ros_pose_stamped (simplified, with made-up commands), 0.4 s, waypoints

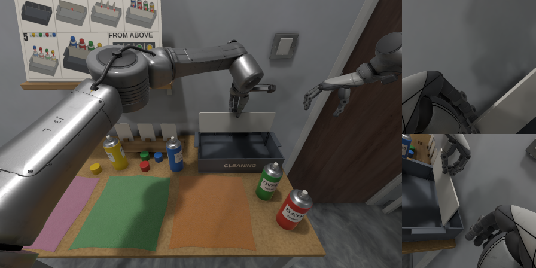R 686 -460 233, 0 0 -100, 64 77 0, 79, tips 11 3 134, 25 98 136, 6 99 135, -11 99 131. L 735 -156 189, 3 2 -100, -99 10 -3, 0, tips 17 -43 133, 26 -58 135, 6 -58 134, -11 -56 129. Base. Head 0 38. Camera 143 -3 545, 78 0 -62, 0 -100 0
right_pose: {position: {x: 0.6857, y: -0.4605, z: 0.2331}, orientation: {x: 0.338, y: 0.941, z: 0.001, w: 0.002}}
right_gripper: {position: 0.0793}
right_thumb: {thumb_x: 0.0108, thumb_y: 0.0031, thumb_z: 0.1340}
right_index: {index_x: 0.0250, index_y: 0.0985, index_z: 0.1356}
right_middle: {middle_x: 0.0063, middle_y: 0.0987, middle_z: 0.1351}
right_ring: {ring_x: -0.0114, ring_y: 0.0994, ring_z: 0.1315}
left_pose: {position: {x: 0.7353, y: -0.1562, z: 0.1887}, orientation: {x: -0.672, y: 0.740, z: -0.002, w: 0.020}}
left_gripper: {position: 0.0000}
left_thumb: {thumb_x: 0.0173, thumb_y: -0.0426, thumb_z: 0.1333}
left_index: {index_x: 0.0255, index_y: -0.0584, index_z: 0.1347}
left_middle: {middle_x: 0.0065, middle_y: -0.0576, middle_z: 0.1339}
left_ring: {ring_x: -0.0113, ring_y: -0.0558, ring_z: 0.1295}
base: {forward: 0.0000, left: 0.0000, turn_left: 0.000}
head: {pan: 0.002, tilt: 0.663}

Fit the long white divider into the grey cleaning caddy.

right_gripper: {position: 0.0798}
right_thumb: {thumb_x: 0.0104, thumb_y: 0.0029, thumb_z: 0.1339}
right_index: {index_x: 0.0251, index_y: 0.0986, index_z: 0.1356}
right_middle: {middle_x: 0.0063, middle_y: 0.0992, middle_z: 0.1351}
right_ring: {ring_x: -0.0113, ring_y: 0.0995, ring_z: 0.1315}
left_pose: {position: {x: 0.7356, y: -0.1560, z: 0.1802}, orientation: {x: -0.675, y: 0.738, z: -0.003, w: 0.023}}
left_thumb: {thumb_x: 0.0172, thumb_y: -0.0743, thumb_z: 0.1179}
left_index: {index_x: 0.0205, index_y: -0.0364, index_z: 0.1227}
left_middle: {middle_x: 0.0062, middle_y: -0.0530, middle_z: 0.1318}
left_ring: {ring_x: -0.0107, ring_y: -0.0528, ring_z: 0.1284}
base: {forward: 0.0001, left: -0.0002, turn_left: 0.000}
head: {pan: 0.001, tilt: 0.663}
